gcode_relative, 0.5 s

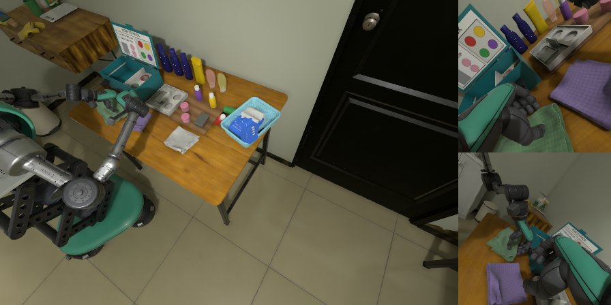R 437 -266 853, 15 40 -90, 32 85 43, 40, tips 15 20 124, 21 74 125, 4 75 125, -12 75 122, -27 77 109. L 476 -95 744, 7 0 -100, -97 21 -7, 30, tips 15 -24 124, 21 -69 126, 4 -69 125, -12 -70 121, -28 -72 110. Base. Camera 98 -1014 1528, 42 30 -86, 47 -88 -7

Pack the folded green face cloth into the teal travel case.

T1 G91 G1 X0.0 Y0.0 Z0.0 A0.0 B0.0 C0.0 S39.7
T2 G91 G1 X-0.5 Y1.2 Z24.3 A-0.6 B-0.3 C-1.9 S31.4
T2 M100 (middle) 0.1 -1.0 -0.4
